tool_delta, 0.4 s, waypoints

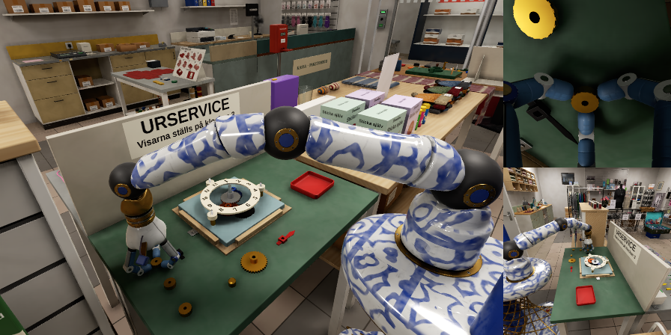R -249 548 488, 2 100 3, -96 1 27, 27, tips 0 -24 132, 19 9 131, -18 9 131. Base. Camera 549, -1 49 87, 100 2 0

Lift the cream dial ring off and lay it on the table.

R499500482500500499513t500494501i506504501m494504501 B500500500
